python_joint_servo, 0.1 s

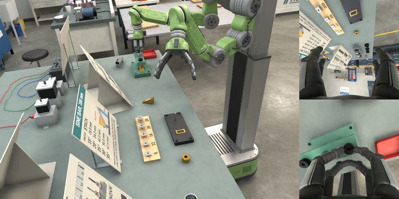R joints 15 -7 97 16 130 134 -131, 517 -317 123, 0 0 -100, -41 -91 0, 20, tips 19 -18 145, 18 18 146, -18 4 140, -18 -4 141. L joints 14 8 53 85 87 150 55, 535 435 285, 30 57 -77, -88 47 0, 126, tips 18 74 147, 18 -74 147, -18 -74 147, -18 74 147. Torso joints 754. Base. Camera 830 1263 737, -18 -82 -54, -96 26 -8
right.servo_j([0.268, -0.121, 1.686, 0.280, 2.273, 2.344, -2.282])
right.gripper.move(0.020)
right.move_thumb(0.019, -0.018, 0.145)
right.move_index(0.018, 0.018, 0.146)
right.move_middle(-0.018, 0.004, 0.140)
right.move_ring(-0.018, -0.004, 0.141)
left.servo_j([0.250, 0.145, 0.924, 1.488, 1.525, 2.614, 0.959])
left.gripper.move(0.126)
left.move_thumb(0.018, 0.074, 0.147)
left.move_index(0.018, -0.074, 0.147)
left.move_middle(-0.018, -0.074, 0.147)
left.move_ring(-0.018, 0.074, 0.147)
torso.move(0.754)
base.move(0.000, 0.000, 0.000)

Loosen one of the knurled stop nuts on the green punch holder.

right.servo_j([0.278, -0.125, 1.689, 0.288, 2.272, 2.343, -2.449])
right.gripper.move(0.006)
right.move_thumb(0.019, -0.007, 0.141)
right.move_index(0.018, 0.001, 0.139)
right.move_middle(-0.018, -0.008, 0.134)
right.move_ring(-0.018, 0.007, 0.135)
left.servo_j([0.250, 0.144, 0.924, 1.489, 1.525, 2.613, 0.960])
